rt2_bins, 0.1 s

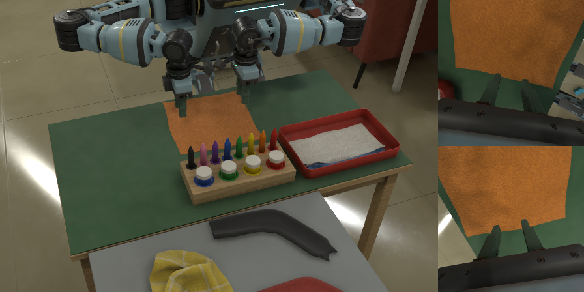R 379 -326 825, 0 1 -100, 100 -7 0, 38. L 388 -135 831, -1 -1 -100, -100 6 1, 37. Base. Camera 1516 -652 1731, -69 27 -67, 36 93 1

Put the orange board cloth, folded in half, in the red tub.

0 128 127 121 126 128 126 166 129 128 120 128 128 128 168 128 128 128
